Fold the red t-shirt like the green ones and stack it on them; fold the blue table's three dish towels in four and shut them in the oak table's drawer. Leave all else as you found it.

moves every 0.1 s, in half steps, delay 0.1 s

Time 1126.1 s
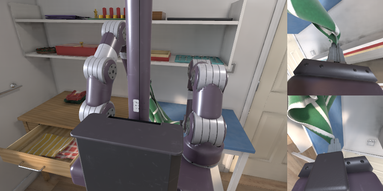C525 R567638455516546587507411546002e558544411 L506587500535538586435444551003e472509413

R534452481493508498500 L432522477504498526500
R534452483493508498500 L431522475503498529500
R533452483491508499500 L433524473501498529500
R531452486494508500500 L434524470501500529500
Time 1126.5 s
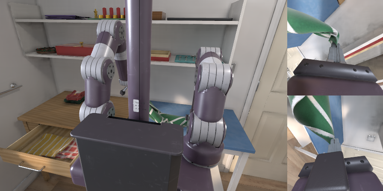C525 R573630451521550584509414550002e561531403 L493592495527541587445432549003e468509412

R533450485494508500500 L433524467501500531500
R533452485493510498500 L434526464499500532500
R531452486493510498500 L436526462499500530500
R529452487492508500500 L435528460497500530500
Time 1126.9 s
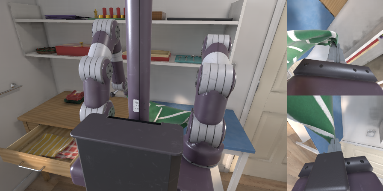C525 R581618448527555579512417554002e562519393 L478598488516547587464421549003e464508411

R531450486492508500500 L436528457497502530500
R529452487494508500500 L438528455497502530500e482504491
R527456487494508500500e489466457 L443526457496500528500e484508490
R518470492e493478477 L462516472497500518500e492506494
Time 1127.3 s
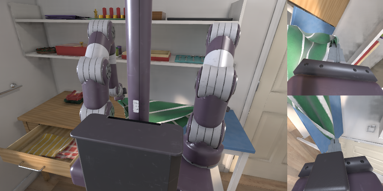C525 R586610446530559575515419557002e560510382 L466604480508551586480417552003e459509410

Re498492494 L486506490498498507500e497502499
L497502499499498503500
hold
hold
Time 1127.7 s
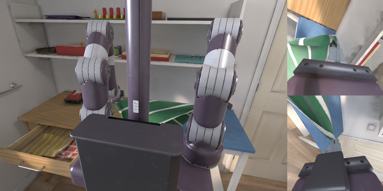C525 R589606445531560573516420558002e560507378 L461606476504553585486416553003e458509409

hold
hold
L499498498
hold
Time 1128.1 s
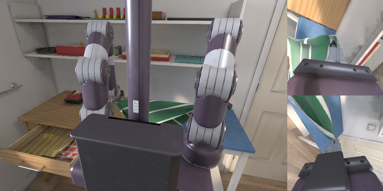C525 R589606445531560573516420558002e560507379 L461606476504553585486416553003e458509409

hold
hold
hold
hold
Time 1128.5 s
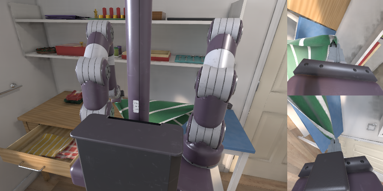C525 R589606445531560573516420558002e560507379 L461606476504553585486416553003e458509409

hold
hold
hold
hold
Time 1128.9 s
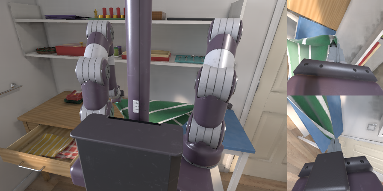C525 R589606445531560573516420558002e560507379 L461606476504553585486416553003e458509409

hold
hold
hold
hold
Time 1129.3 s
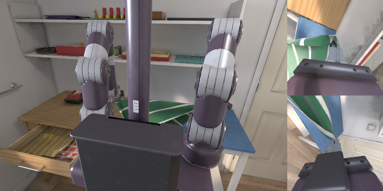C525 R589606445531560573516420558002e560507379 L461606476504553585486416553003e458509409

hold
hold
hold
hold
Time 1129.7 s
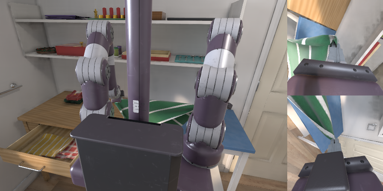C525 R589606445531560573516420558002e560507379 L461606476504553585486416553003e458509409

hold
hold
hold
hold
